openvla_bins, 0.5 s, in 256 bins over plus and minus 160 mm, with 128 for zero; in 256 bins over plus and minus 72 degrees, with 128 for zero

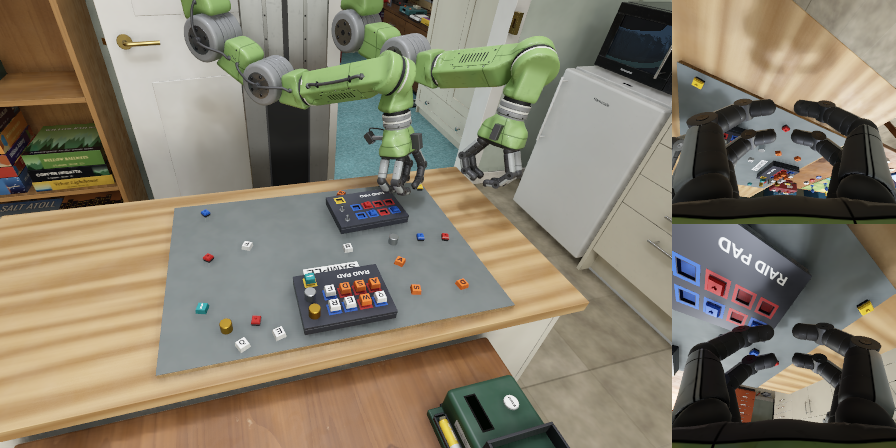R 156 -75 874, 18 88 44, 64 -44 63, 17, tips 18 -17 130, 18 16 131, -18 16 130, -18 -16 130. L 322 -91 848, -21 85 47, 70 47 -54, 17, tips 18 17 131, 18 -16 130, -18 -16 130, -18 16 130. Base. Camera 546, 4 -78 -63

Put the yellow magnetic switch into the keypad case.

176 103 179 132 83 90 35 128 128 128 128 128 128 128 128 128 128 128 128 128 128 128 128 128 128 35 128 128 128 128 128 128 128 128 128 128 128 128 128 128 128
